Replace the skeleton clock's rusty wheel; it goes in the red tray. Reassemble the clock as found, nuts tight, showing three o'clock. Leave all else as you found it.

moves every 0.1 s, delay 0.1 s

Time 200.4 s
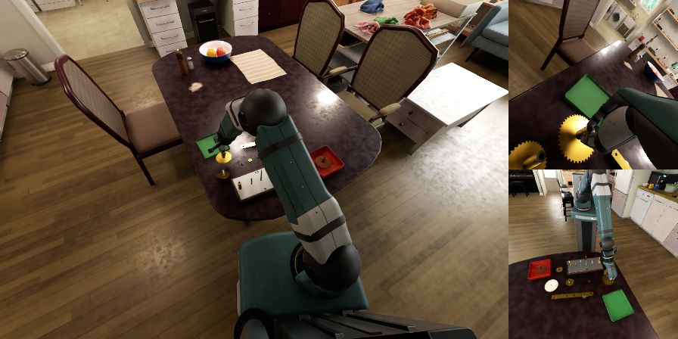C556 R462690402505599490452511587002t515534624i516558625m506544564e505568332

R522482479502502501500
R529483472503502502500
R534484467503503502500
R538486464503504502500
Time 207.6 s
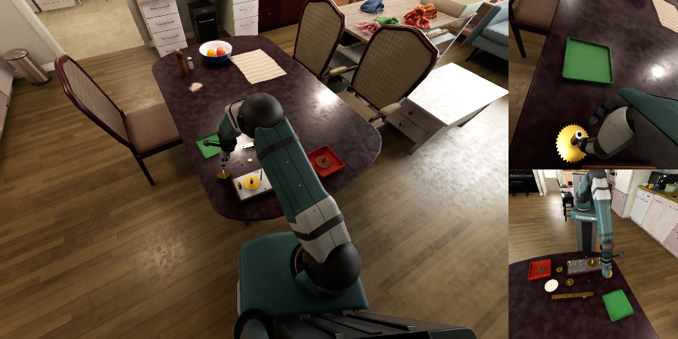C556 R464698389483588456506546589016t515525624i515569625m506543574e504573335

hold
R498507496499499499500
R497514492498498499500
R496514492498497499500
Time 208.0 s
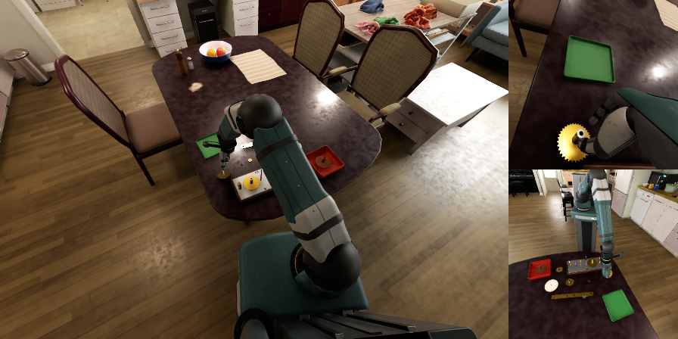C556 R463700388484588455506547588016t515525624i515569625m506543574e503574335

R497511493
R499506496
hold
hold
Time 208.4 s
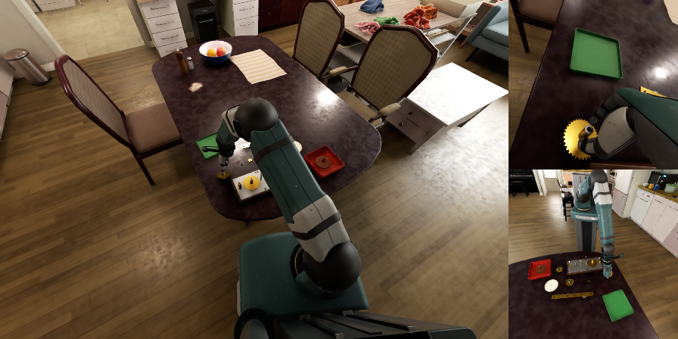C556 R463704386485587454504547588016t515525624i515569625m506543574e501577335

hold
Rt500504500i500495500
R500501499
Rt500504500i500494500
Rt500504500i500494500
Rt500504500i501494500
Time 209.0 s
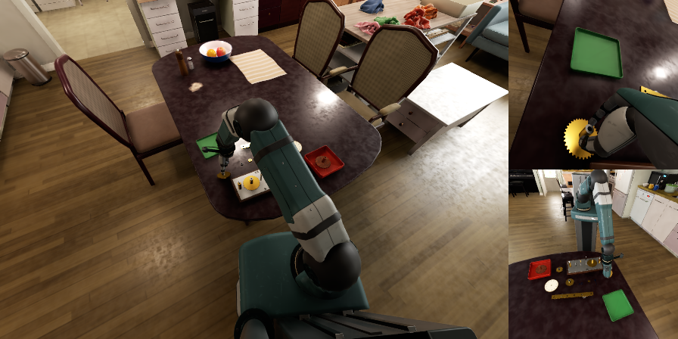C556 R463704386485587454504547588010t515529624i515564626m506543574e501577335

Ri501494500
Rt500504500i501494500
Rt500502500i500496499
Rt501509497i501491496m500500498
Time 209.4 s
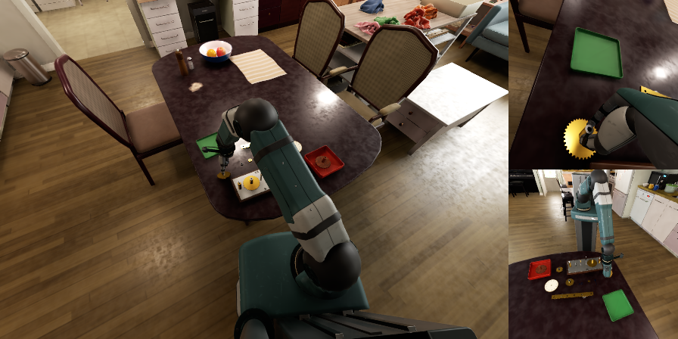C556 R463704386485587454504547588005t515531624i516559626m506543574e501577335

R500499500t502515495i503485494m500500497
R500496500t502517494i503484494m500500497
R500494500i503484494m500500497
R500491500m500500497
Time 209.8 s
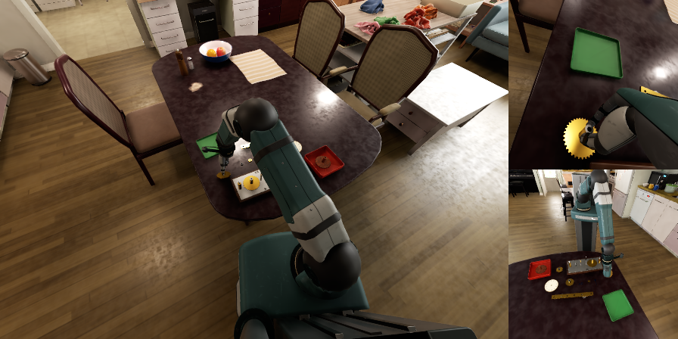C556 R463703385485587454504547588003t515533624i517557625m506543572e501576335

R501488500i502483493m500500497
R503484500m500500497
R507482498502499501500
R514478496504499502500t502516495m500500497
